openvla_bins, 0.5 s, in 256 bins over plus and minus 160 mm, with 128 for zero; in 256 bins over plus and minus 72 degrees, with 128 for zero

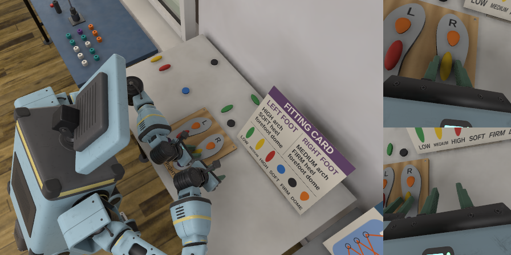R 101 175 1211, 55 1 83, 63 65 -42, 39. L 16 103 1350, 61 4 79, 53 72 -45, 34. Base. Camera 1237, -3 -52 -85

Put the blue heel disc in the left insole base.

128 128 128 128 128 128 91 127 118 119 128 128 128 73 128 128 128
